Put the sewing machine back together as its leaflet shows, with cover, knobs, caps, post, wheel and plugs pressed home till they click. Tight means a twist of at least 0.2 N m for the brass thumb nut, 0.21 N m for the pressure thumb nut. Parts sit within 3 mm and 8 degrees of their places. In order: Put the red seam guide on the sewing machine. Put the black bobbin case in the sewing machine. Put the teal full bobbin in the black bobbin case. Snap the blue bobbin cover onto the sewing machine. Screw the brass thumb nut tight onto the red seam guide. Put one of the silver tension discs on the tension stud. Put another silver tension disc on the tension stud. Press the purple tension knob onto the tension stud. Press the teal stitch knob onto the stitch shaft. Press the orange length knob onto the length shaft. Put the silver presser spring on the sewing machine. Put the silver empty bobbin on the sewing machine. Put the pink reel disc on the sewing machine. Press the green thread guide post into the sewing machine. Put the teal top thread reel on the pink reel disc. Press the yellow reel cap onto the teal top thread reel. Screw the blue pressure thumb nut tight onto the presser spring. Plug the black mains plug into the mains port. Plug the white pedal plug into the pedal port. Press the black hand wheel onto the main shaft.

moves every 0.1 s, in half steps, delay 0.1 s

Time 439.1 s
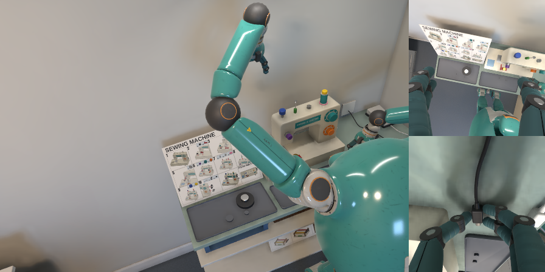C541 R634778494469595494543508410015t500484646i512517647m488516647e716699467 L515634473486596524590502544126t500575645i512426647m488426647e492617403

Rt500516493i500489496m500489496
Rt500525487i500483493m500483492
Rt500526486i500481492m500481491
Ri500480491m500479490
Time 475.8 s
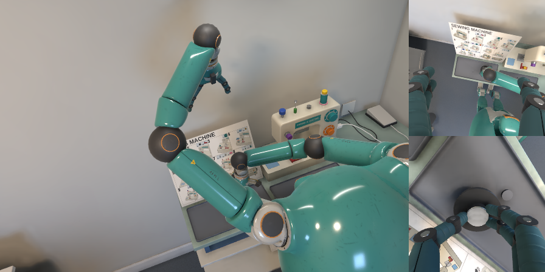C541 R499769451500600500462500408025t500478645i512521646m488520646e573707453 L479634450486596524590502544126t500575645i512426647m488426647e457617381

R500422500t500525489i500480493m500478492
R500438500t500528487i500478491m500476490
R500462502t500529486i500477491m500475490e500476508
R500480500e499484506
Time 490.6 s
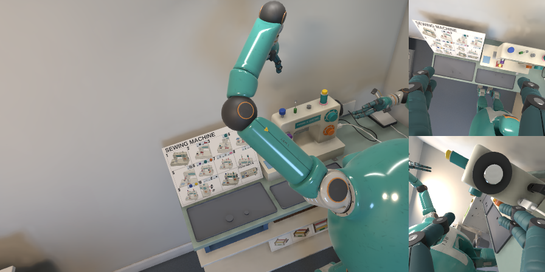C541 R646729523404500472486587548069t500456645i512542646m488542646e709726465 L526634471486596524590502543126t500575645i512426647m488426647e503617402

hold
hold
R502502500
hold
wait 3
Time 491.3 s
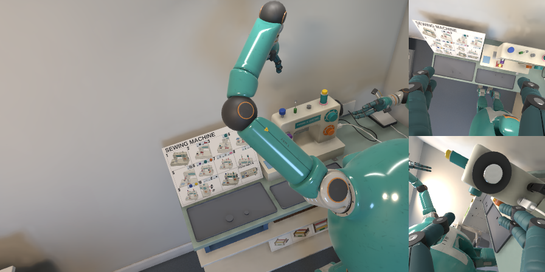C541 R646730523404500472486587548069t500456645i512542646m488542646e709726465 L526634471486596524590502543126t500575645i512426647m488426647e503617402

hold
hold
hold
hold
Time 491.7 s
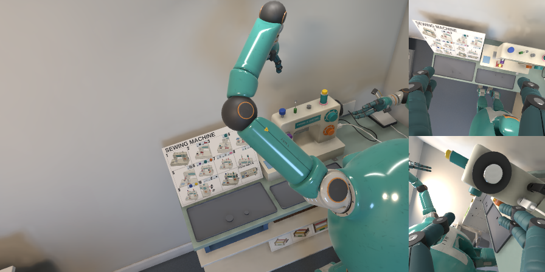C541 R646730523404500472486587548069t500456645i512542646m488542646e709726465 L526634471486596524590502543126t500575645i512426647m488426647e503617402

hold
hold
hold
hold
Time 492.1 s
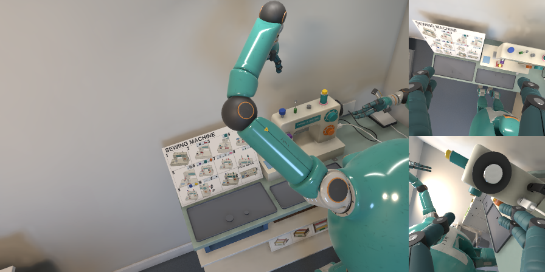C541 R646730523404500472486587548069t500456645i512542646m488542646e709726465 L526634471486596524590502543126t500575645i512426647m488426647e503617402

done
